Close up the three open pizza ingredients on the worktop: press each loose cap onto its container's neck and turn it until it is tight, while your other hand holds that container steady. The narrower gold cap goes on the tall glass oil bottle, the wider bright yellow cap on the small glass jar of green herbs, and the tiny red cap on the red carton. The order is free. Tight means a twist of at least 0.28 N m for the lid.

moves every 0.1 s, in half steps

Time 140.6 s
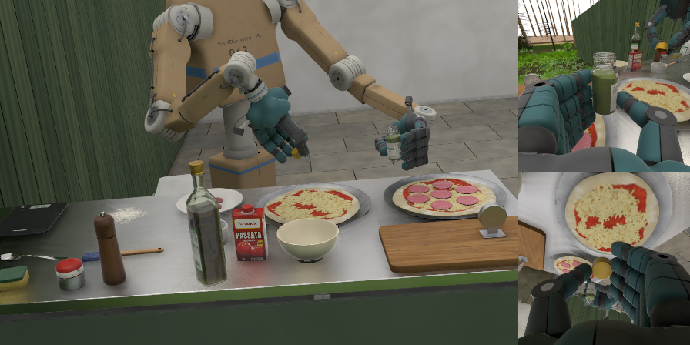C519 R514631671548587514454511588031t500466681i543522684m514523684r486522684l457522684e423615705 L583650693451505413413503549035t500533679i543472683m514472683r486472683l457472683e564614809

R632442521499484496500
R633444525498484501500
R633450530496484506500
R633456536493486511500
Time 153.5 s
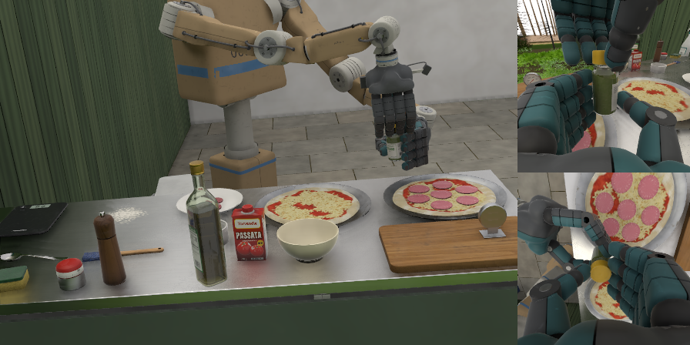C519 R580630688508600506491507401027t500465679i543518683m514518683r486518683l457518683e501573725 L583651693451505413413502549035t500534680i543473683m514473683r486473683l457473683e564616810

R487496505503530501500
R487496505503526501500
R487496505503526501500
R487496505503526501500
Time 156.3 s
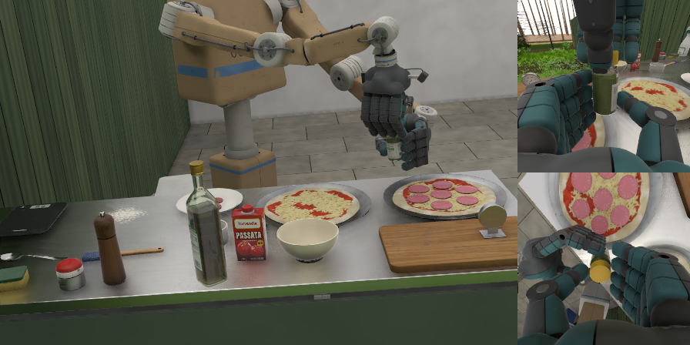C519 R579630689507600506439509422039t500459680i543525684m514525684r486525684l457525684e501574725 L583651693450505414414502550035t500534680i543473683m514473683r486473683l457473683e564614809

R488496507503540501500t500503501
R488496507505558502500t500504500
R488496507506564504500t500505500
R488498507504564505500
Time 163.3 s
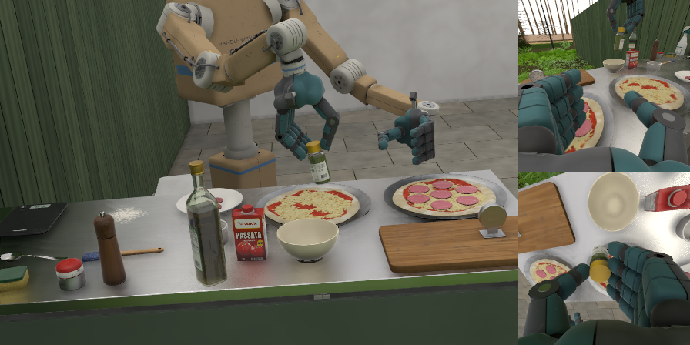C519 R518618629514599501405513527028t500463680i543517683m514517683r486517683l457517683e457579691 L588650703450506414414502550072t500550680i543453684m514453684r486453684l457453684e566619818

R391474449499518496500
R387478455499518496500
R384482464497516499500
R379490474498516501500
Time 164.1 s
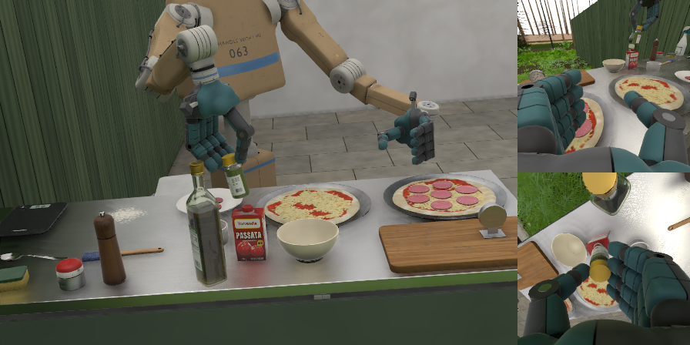C519 R464616613514599495415514550028t500463680i543517683m514517683r486517683l457517683e419580686 L588650703450506414414502550072t500550680i543453684m514453684r486453684l457453684e566619818

R386538502503516507500
R388546503505518509500
R393556504505522509500
R396562502503524507500
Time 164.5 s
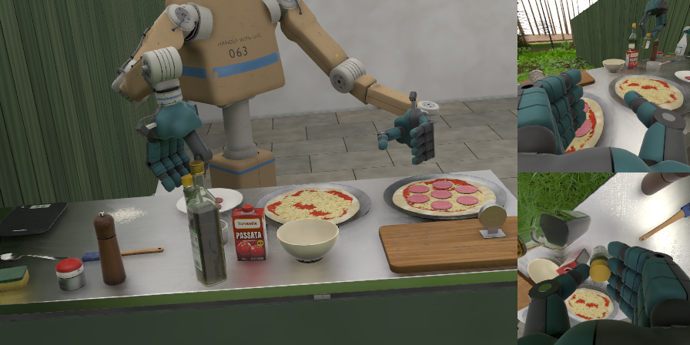C519 R439627612507600497422508562028t500463680i543517683m514517683r486517683l457517683e403582690 L588650703450506414414502550072t500550680i543453684m514453684r486453684l457453684e566619818

R398566502503524507500
R403568502503526507500
R415564502503524507500
R430560502502520506500
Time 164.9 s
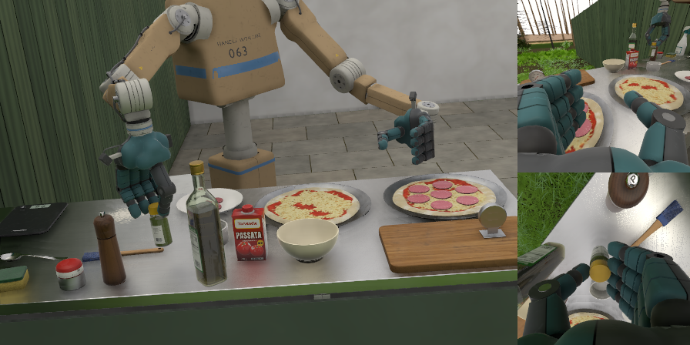C519 R420641611503600498433503574028t500463680i543517683m514517683r486517683l457517683e396585693 L588650703450506414414502550072t500550680i543453684m514453684r486453684l457453684e566618818

R450550504501514504500
R468536506499510503500
R481522507499506503500
R492512507
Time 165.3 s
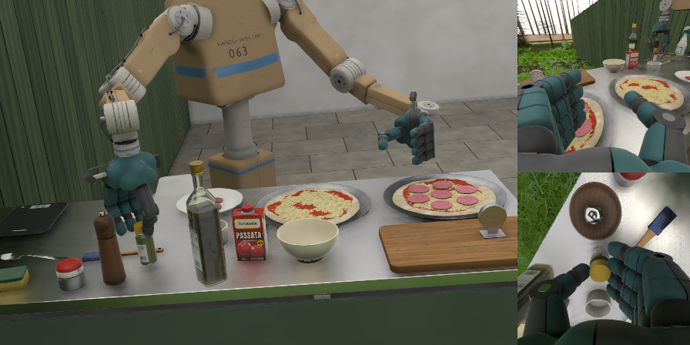C519 R409653611500600500441500581028t500463680i543517683m514517683r486517683l457517683e395587694 L588650703450506414414502550072t500550680i543453684m514453684r486453684l457453684e566618817

R500502504
R501498504
hold
R500494506
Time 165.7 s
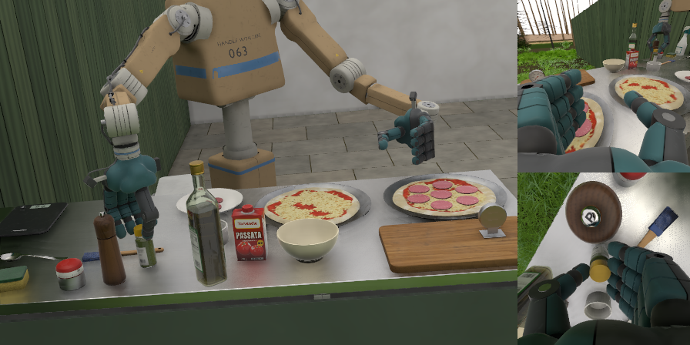C519 R409654611500600500441500581028t500463680i543517683m514517683r486517683l457517683e396587694 L588650703450506414414502550072t500550680i543453684m514453684r486453684l457453684e566618817

hold
R500496506
R501500504498500501500
R503502503
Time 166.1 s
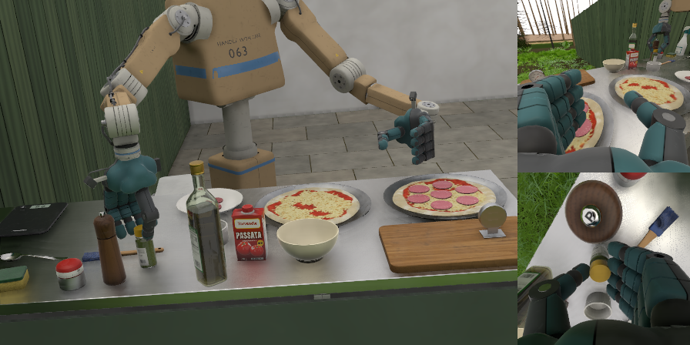C519 R409654611499600499441500581028t500463680i543517683m514517683r486517683l457517683e396588694 L588650703450506414414502550072t500550680i543453684m514453684r486453684l457453684e566618818

R504502505
R504504505
R500494506 L500496506
L500496504
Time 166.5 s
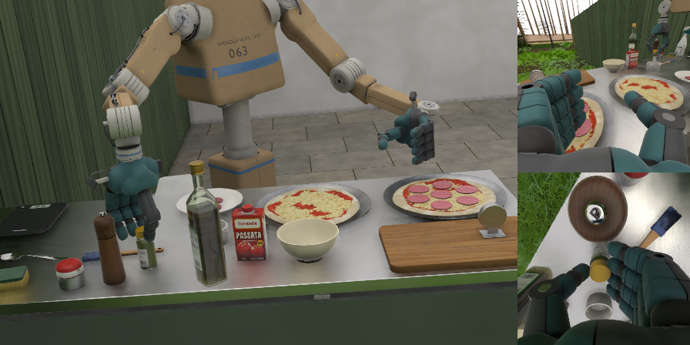C519 R410655611499600499441500581028t500463680i543517683m514517683r486517683l457517683e397588694 L588650703450506414414502550072t500550680i543453684m514453684r486453684l457453684e566618817

hold
hold
hold
hold
R498494507t500520495i500492497m500491496r500491496l500492497
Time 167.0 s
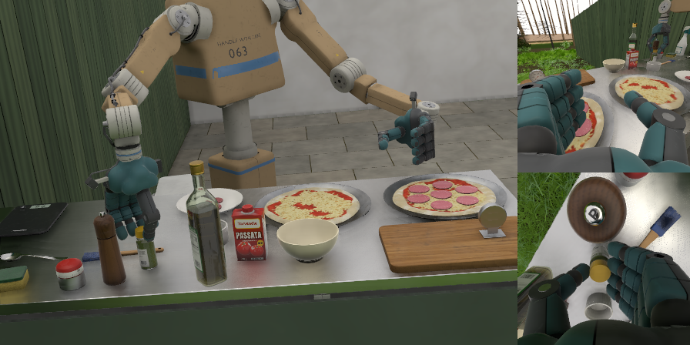C519 R410655611499600499441500581028t500463680i543517683m514517683r486517683l457517683e396588694 L588650703450506414414502550072t500550680i543453684m514453684r486453684l457453684e566618817

R498492507t500506499i500498499m500497499r500497499l500498499
Rt500499500i500501500m500501500r500501500l500501500
Rt500499500i500501500m500501500r500501500l500501500
Rt500499500i500502500m500502500r500502500l500502500
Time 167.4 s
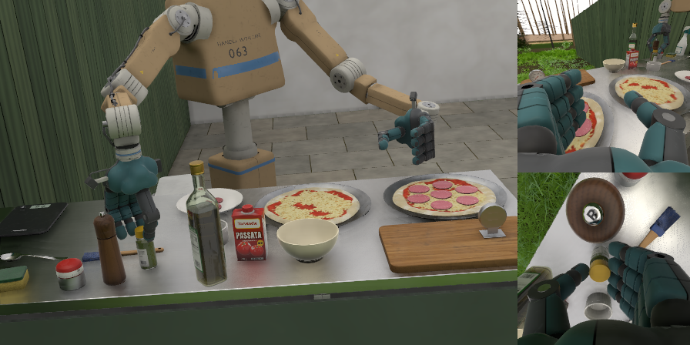C519 R409655611499600499441500581031t500461680i543518684m514518684r486518684l457518684e396588695 L588650703450506414414502550072t500550680i543453684m514453684r486453684l457453684e566618817

Rt500498500i500502500m500502500r500502500l500502500
Rt500494500i500508500m500508500r500508500l500508500
Rt500489500i500516500m500518500r500518500l500516500
R500490506t500491500i500515500l500515500
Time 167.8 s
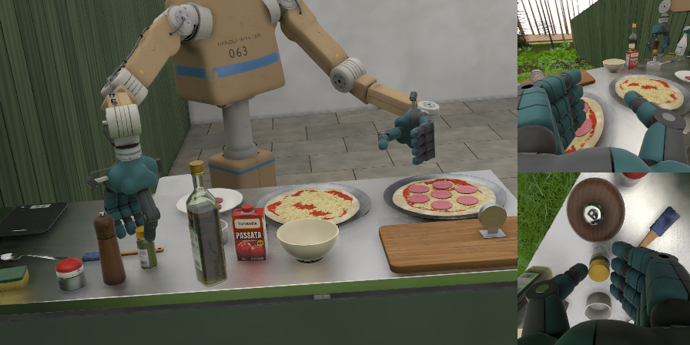C519 R410655611499600499441500581040t500458680i543524684m514524684r486524684l457524684e396588694 L588650703450506414414502550072t500550680i543453684m514453684r486453684l457453684e566618817

R500484506t500495501i500510500m500510500l500510500
R498472507t500499501r500504500
R498458507t500502500
R500444511t500504500
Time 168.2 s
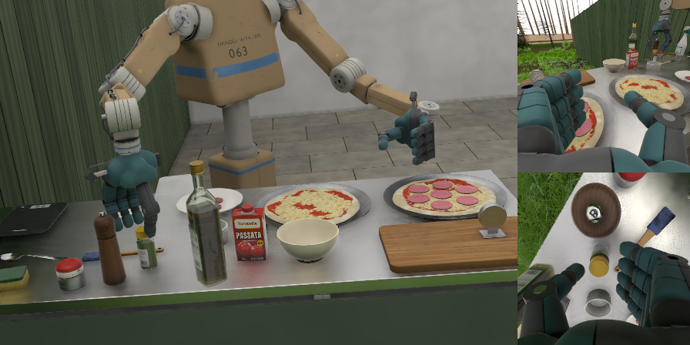C519 R410651611499600499441500581059t500452681i543537684m514537684r486537684l457537684e394586694 L588650703450506414414502550072t500550680i543453684m514453684r486453684l457453684e566618817

R500438517t500505500
R500434523t500505500
R500432530t500505500
R500436530
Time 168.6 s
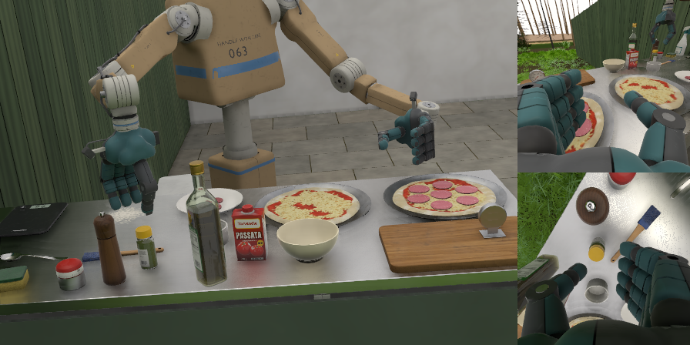C519 R410636615499600499441501581054t500457681i543537684m514537684r486537684l457537684e387581696 L588650703450506414414502550072t500550680i543453684m514453684r486453684l457453684e566618817

R500446528
R501460519
R499474513
R501484508
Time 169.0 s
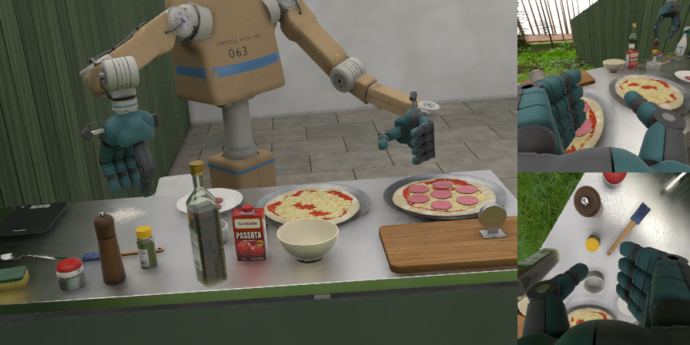C519 R410628618499600499441501581052t500458681i543537684m514537684r486537684l457537684e383576697 L588650703450506414414502550072t500550680i543453684m514453684r486453684l457453684e566618817

hold
hold
hold
R498496507
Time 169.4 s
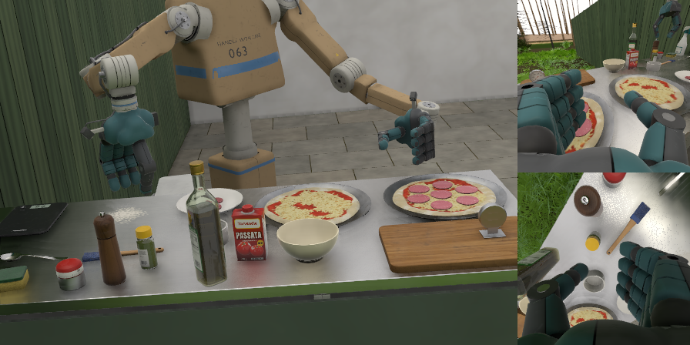C519 R411627618499600499441500581052t500459681i543537684m514537684r486537684l457537684e383576697 L588650703450506414414502550072t500550680i543453684m514453684r486453684l457453684e566618817

hold
hold
hold
hold
